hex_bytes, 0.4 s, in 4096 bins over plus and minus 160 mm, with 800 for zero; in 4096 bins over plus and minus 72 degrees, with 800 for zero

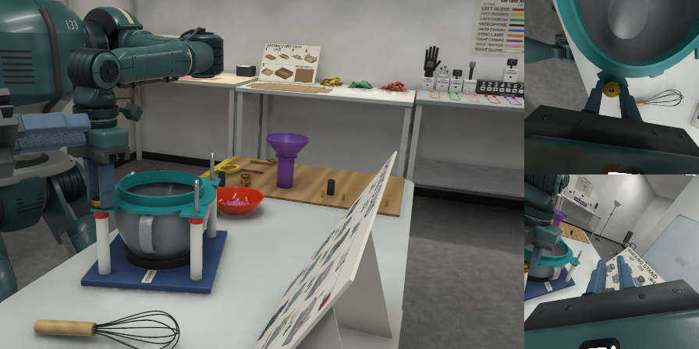R -216 132 579, 79 1 61, 44 -71 -55, 20. L -256 287 770, -1 100 -1, 75 0 -66, 28. Base. Camera 439, 1 29 96, 100 -4 0

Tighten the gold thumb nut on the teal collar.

800800800800800800D218008008008008008019FC800800800
